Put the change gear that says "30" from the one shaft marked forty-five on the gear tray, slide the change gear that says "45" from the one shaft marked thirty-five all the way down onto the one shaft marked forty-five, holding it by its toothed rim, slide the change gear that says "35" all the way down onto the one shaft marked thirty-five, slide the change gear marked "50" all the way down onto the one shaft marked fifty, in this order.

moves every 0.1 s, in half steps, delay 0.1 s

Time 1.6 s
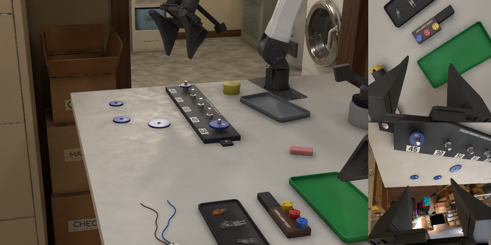C522 R496591589464580453570490429075 L560594436453588506550522584075

hold
R503504503501506503500
R507512510502514505471
R512520516503522508500
R519526517504528511500
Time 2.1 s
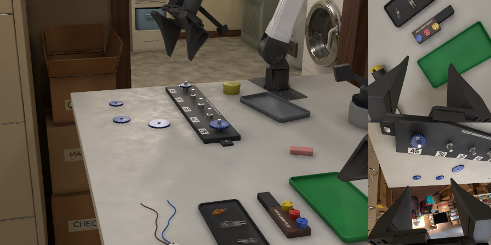C522 R497592590459580456566492425075 L560594436453588506550521584075

R518528519504530511500
R516532518501530512500
R511532514500522509500
R507528508500514504500
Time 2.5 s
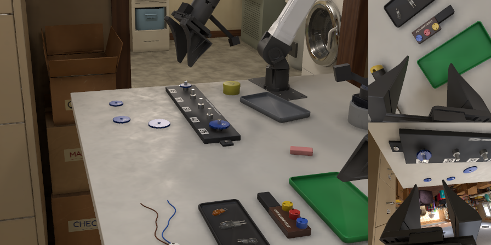C522 R501598594446577467550498414046 L560594436453588506550522584075

R504518502
R502510501
hold
R500502500
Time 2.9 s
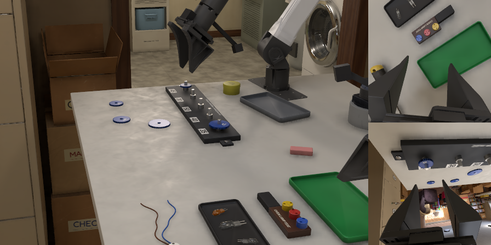C522 R501601594445577468548498412046 L560594436453588506550521584075

hold
R499512502
R497528503
R497542501
R497546501
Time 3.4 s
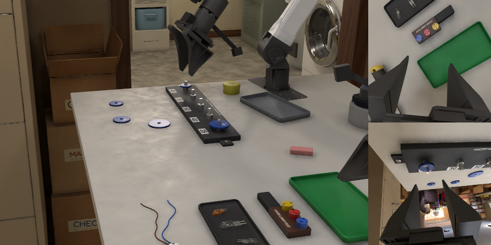C522 R501605594444577468548498412046 L560594436453588506550521584075

R499542502
R499534502
R499522502498498499500
hold
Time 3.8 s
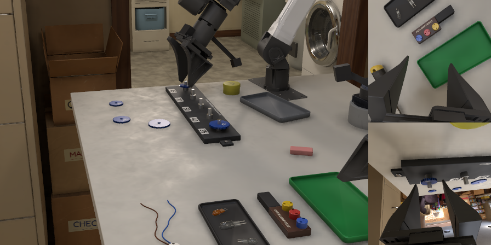C522 R501611594444577468548498412046 L560594436453588506550521584075

R500504500500500500500
hold
R502502501500500500460
R500502500500500500460
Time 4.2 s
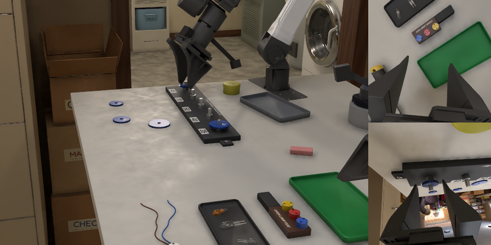C522 R500611594445577468548498412045 L560594436453588506550521584075

R501502498500500500465
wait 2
R499494502
R498482499
R498470499
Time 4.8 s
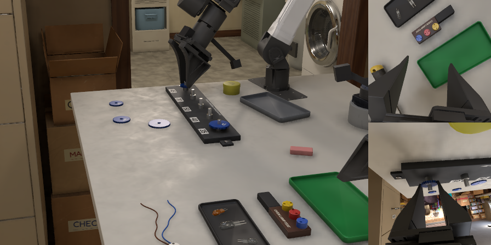C522 R501611594445577467548497413029 L560594436453588506550521584075

R498464499
R497466501499500502500
R497470503
R497478501
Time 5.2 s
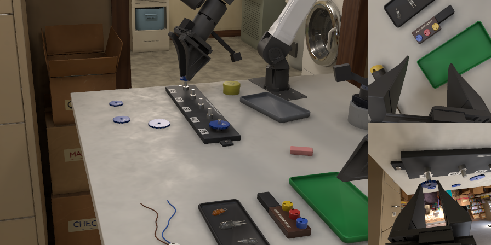C522 R500606594445577468548498412029 L560594436453588506550521584075

hold
hold
hold
R499478502
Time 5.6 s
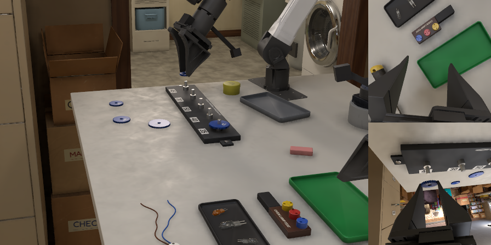C522 R500604594445577467548498412029 L560594436453588506550521584075

R499458502
R503436499
R512426492
R541428481501498498500
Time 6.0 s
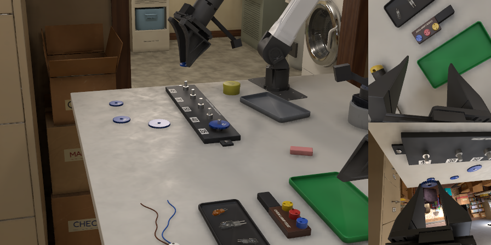C522 R501594594444576467548498412029 L560594436453588506550521584075

R572438467502496495500
R594460457506494492500
R603482452507494490500
R607500452507494490500
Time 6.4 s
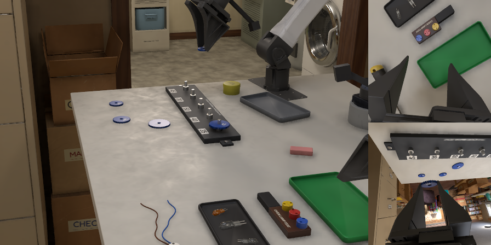C522 R517586586449580467551497414029 L560594436453588506550521584075

R609508452506494492500
R605508453505494494500
R603508452508494493500
R599514455507496494500
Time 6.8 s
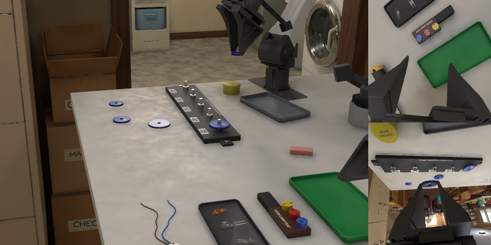C522 R537587576456583467556497417029 L560594436453588506550522584075

R595526459509496495500
R580544464506496496500
R561562471
R537572486503498499500
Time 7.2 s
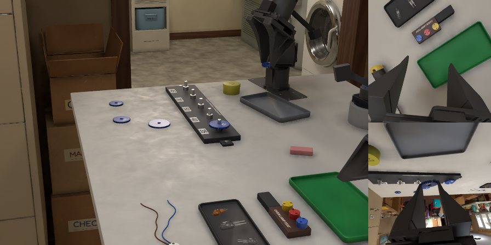C522 R551592569459585468557497418029 L560594436453588506550522584075

R518574495
R503568499
R498564499
R498558499
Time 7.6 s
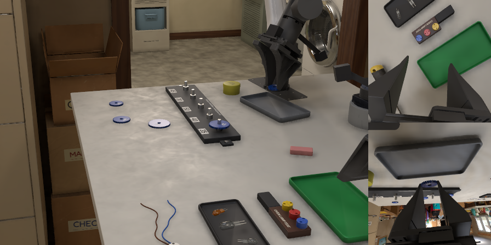C522 R555606567459586469558498419029 L560594436453588506550521584075

R500552500
R500542500
R498530499
R498516499
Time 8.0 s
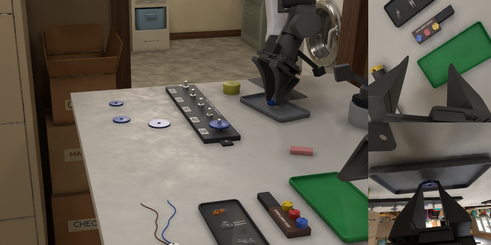C522 R555615567459586469558498419029 L560594436453588506550521584075

hold
hold
R499506502
R499508502502500501515
hold
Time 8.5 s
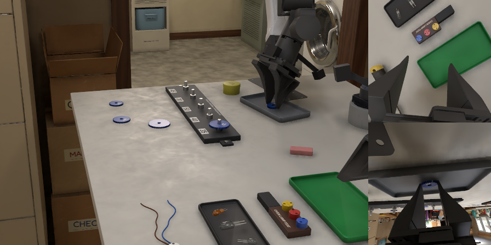C522 R555616567459586468558498419029 L560594436453588506550522584075

hold
hold
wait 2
R499482502501502498500
R493460492500504500500
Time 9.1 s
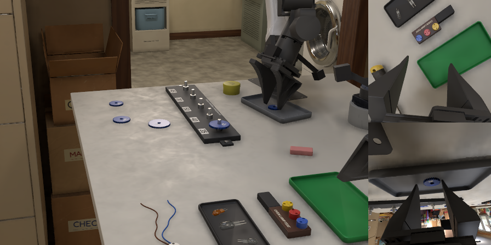C522 R554616567459586469558498418044 L560594436453588506550521584075

R468448464496510505500
R441452436495518506517
R420466420496526509500
R414476413496528509500
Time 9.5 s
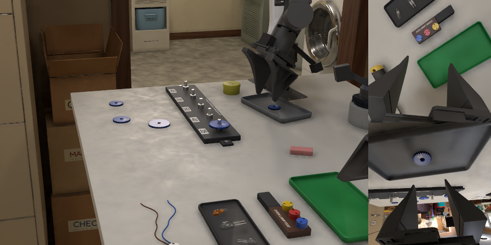C522 R545607557453583472549498413061 L560594436453588506550521584075

R414484413496530509500
R416486414496530509500
R418488415498530510500
R423488417498530510500
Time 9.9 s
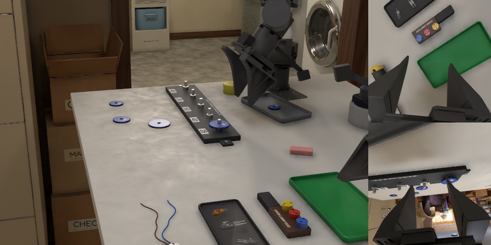C522 R530604541443580480531498405061 L560594436453588506550522584075

R432494428499526508500
R444500444501522507500
R460508462502514505500
R474512475501508503500
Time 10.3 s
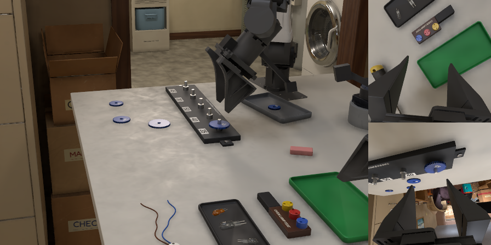C522 R520603530438577487518498402061 L560594436453588506550522584075

R486510487
R493504492499504502500
hold
hold
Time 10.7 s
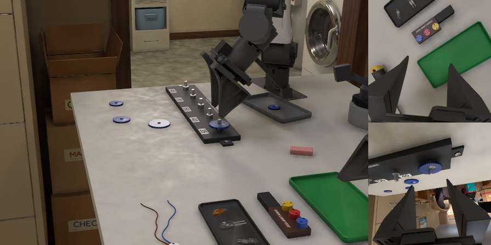C522 R518605527437577489516499401061 L560594436453588506550521584075

R501514498499500497500
R506530496498500495500
R511540496498500495500
R508540497498500495500
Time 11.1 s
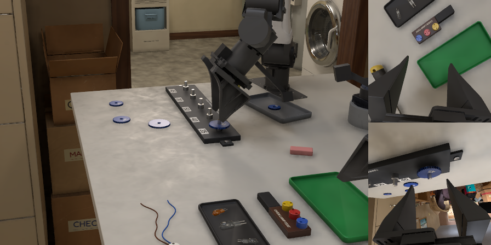C522 R518608527438578488516498401061 L560594436453588506550521584075

R503532499
R504524495
hold
R500508500
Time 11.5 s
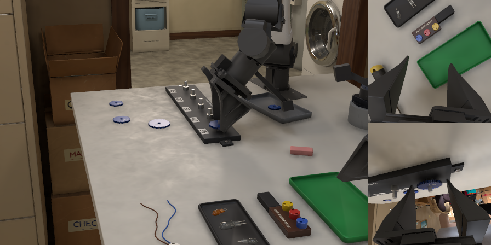C522 R519613526439578487516497401061 L560594436453588506550522584075

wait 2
R502506501500500500460
R502506501500500500460
R501504503500502500460
R502504501501500498490
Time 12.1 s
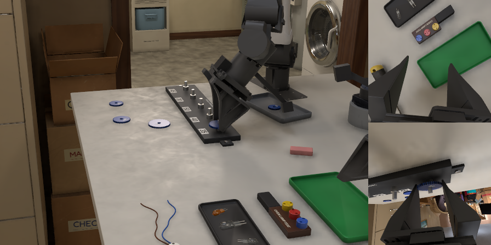C522 R519613526439578487516497401044 L560594436453588506550522584075

R500498500501500498490
R502484501500500500490
R501472498
R497464501500500500500
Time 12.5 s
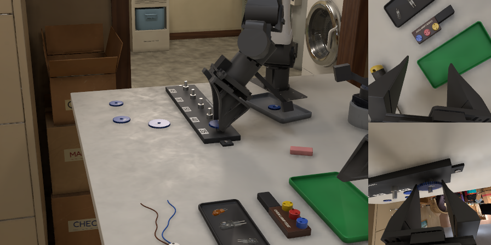C522 R519612526439578488516497401044 L560594436453588506550522584075

R500462500
R501464498
R501472498
hold
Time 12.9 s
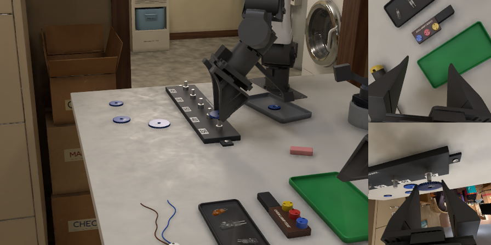C522 R519606526439579488516497401044 L560594436453588506550522584075

hold
hold
R496488514500494500500
R491484531499486502500
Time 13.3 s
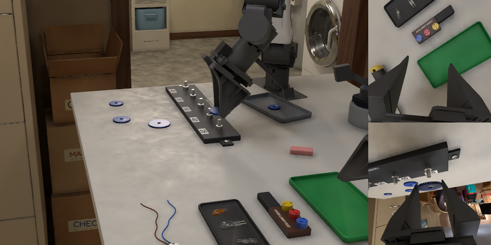C522 R519605527439579488516497401044 L560594436453588506550521584075

R486486561497476501500
R479492587497466501500
R475498599499460502500
R477500595499458502500
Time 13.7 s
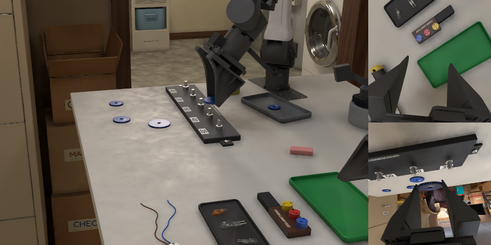C522 R515603542442578475536497407044 L560594436453588506550522584075

R480502594499458502500
R479502596499458502500
R478504598499458502500
R479506596499458502500
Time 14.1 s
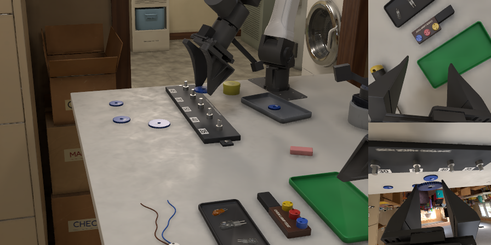C522 R510603560450577460560497420044 L560594436453588506550522584075

R478502598498460504500
R477500599498460504500
R477500599499460502500
R479504596500460500500
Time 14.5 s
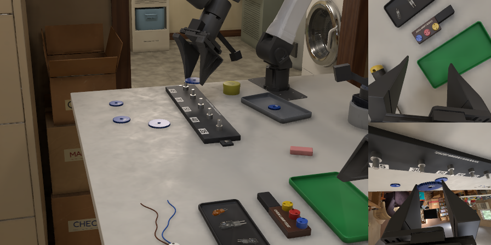C522 R506603577459576450577499436044 L560594436453588506550522584075

R479504585498466499500
R481506571497472501500
R488512547497480501500
R493516525497488501500
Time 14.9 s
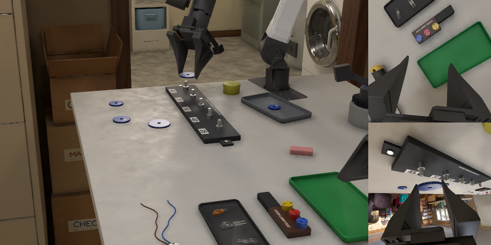C522 R502605593472576442589499455044 L560594436453588506550521584075

R498512510
R498506504
hold
hold
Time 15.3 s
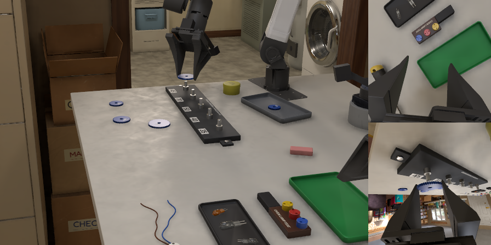C522 R501607594473576441590499457044 L560594436453588506550522584075

R501504498
R502508496
R501510498498500499500
R499510497
hold
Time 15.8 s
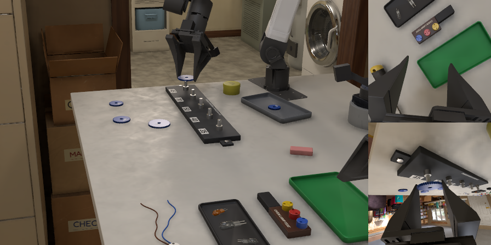C522 R502608594473576441590498457044 L560594436453588506550522584075

hold
R501502498
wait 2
R499500497497498501500
R500500496
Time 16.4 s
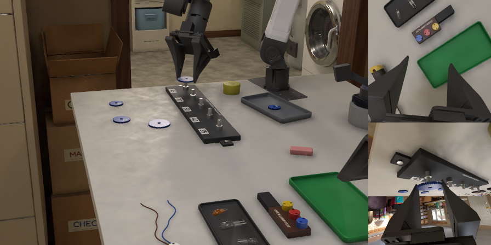C522 R501608594473576441590498457044 L560594436453588506550522584075

hold
R499500497499500502500
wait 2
R501502498
R501506498
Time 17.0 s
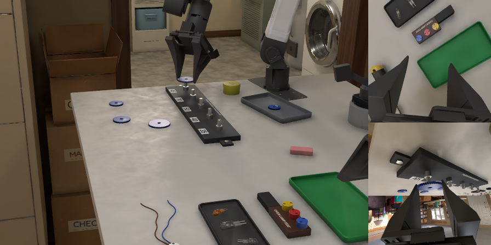C522 R501609594473575440590499457044 L560594436453588506550522584075

R499506497
R497506497
R500508496
R501514498
R503520499
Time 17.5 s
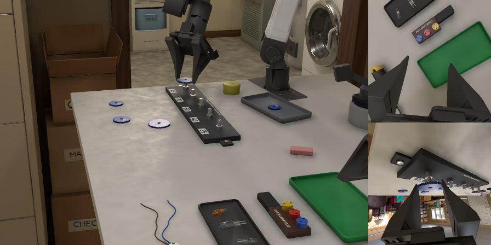C522 R501609594472575440590499457044 L560594436453588506550522584075

R503526497
R503532497
R503538497
hold
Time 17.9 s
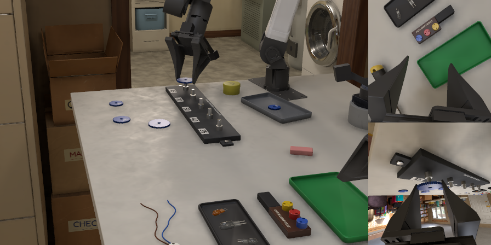C522 R501609594472575440590499456044 L560594436453588506550522584075

R503538497
hold
hold
R503516497503496497500
R503498497505496498500
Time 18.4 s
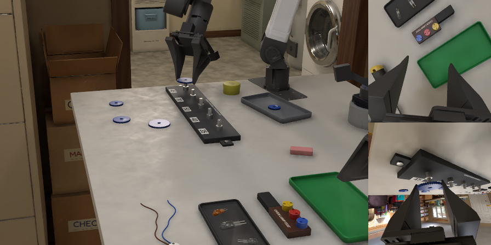C522 R501609594471574440590499456044 L560594436453588506550522584075

R503494497
hold
R498496499500498500500
hold
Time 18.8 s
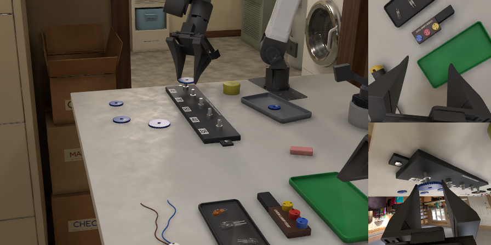C522 R502609594473576441590499457044 L560594436453588506550522584075

hold
R498500499
R497502501502498501500
R496502500
R493502501
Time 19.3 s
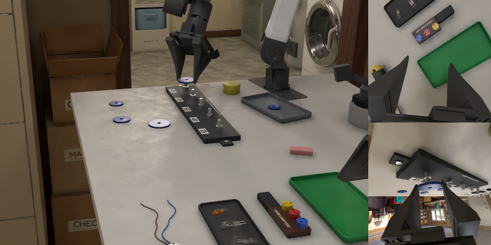C522 R502609594473576441590499457044 L560594436453588506550522584075

R496506500
R497510501
R500516500
R498522499
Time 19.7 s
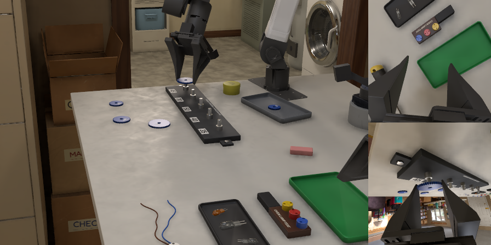C522 R501609594473576441590499457044 L560594436453588506550522584075

R498530499
R497526501
R497514501
hold
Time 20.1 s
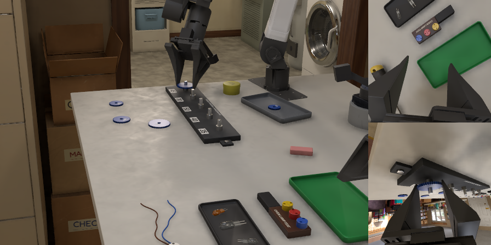C522 R501613594473576441590499457044 L560594436453588506550522584075

hold
R497510501502500501515
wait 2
R500510500
hold
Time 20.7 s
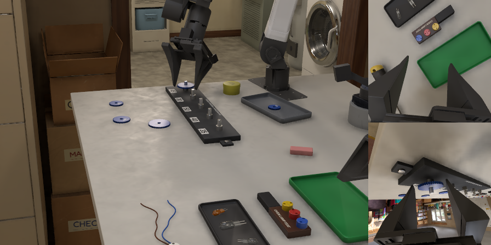C522 R501613594473576441590499457059 L560594436453588506550522584075

hold
hold
R498484499
R491462496500500500500
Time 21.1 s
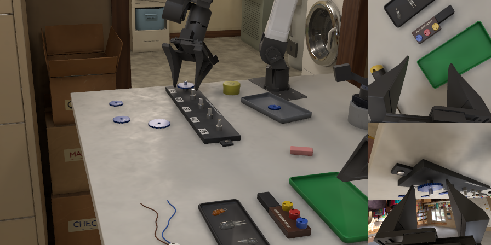C522 R501613594473576441590499457059 L560594436453588506550522584075

R464454484499504502500
R432460470501506503492
R412476461500508500500
R405490457500510500500
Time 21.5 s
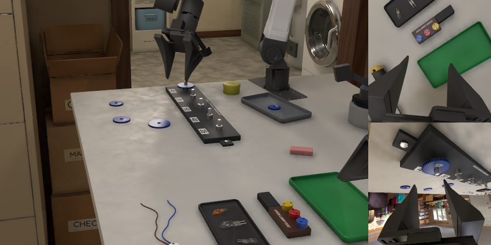C522 R493606590472576442589499455051 L560594436453588506550522584075

R401502456500512500500
R399504452500512500500
R397506451500510500500
R400508453500510500500
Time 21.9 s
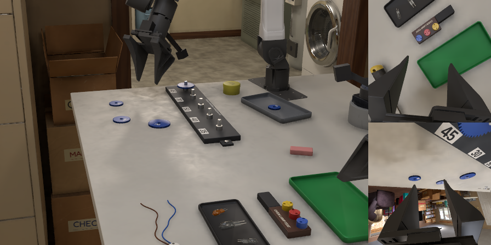C522 R475606582467576444586499449051 L560594436453588506550521584075

R418512459501508498500
R436514467501506498500
R457516479500504500500
R474518489
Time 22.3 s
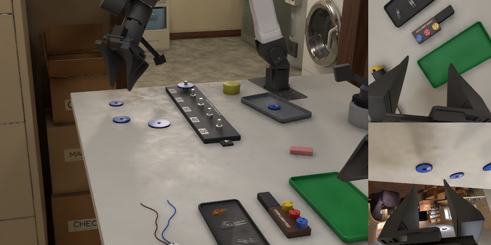C522 R459608574465576445583499445051 L560594436453588506550522584075

R487514494500502500500
hold
hold
hold
R497514503
